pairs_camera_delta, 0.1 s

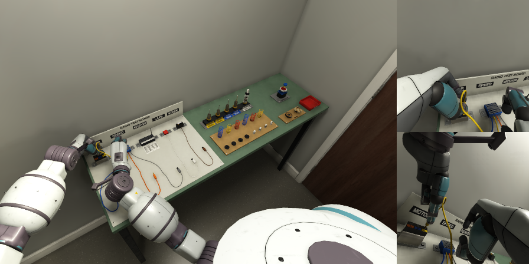R -352 80 1034, -13 -6 99, -7 -100 -7, 9, tips 24 38 134, 26 79 135, 9 54 93. L -461 82 1033, 35 34 87, 62 61 -49, 0, tips 20 -46 153, 26 -70 155, 9 -56 78. Base. Camera 1769, 5 -65 -76

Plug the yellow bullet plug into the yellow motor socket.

R: position x=+0 y=+0 z=+0 grip=+1 thumb thumb_x=+0 thumb_y=-1 thumb_z=+0 index index_x=-1 index_y=+0 index_z=+0 middle middle_x=+0 middle_y=+0 middle_z=-1 | L: position x=+0 y=+2 z=+3 thumb thumb_x=+3 thumb_y=-13 thumb_z=-4 index index_x=+2 index_y=+16 index_z=-6 middle middle_x=+0 middle_y=+0 middle_z=+0 | base forward=+0 left=+0 turn_left=+0.0
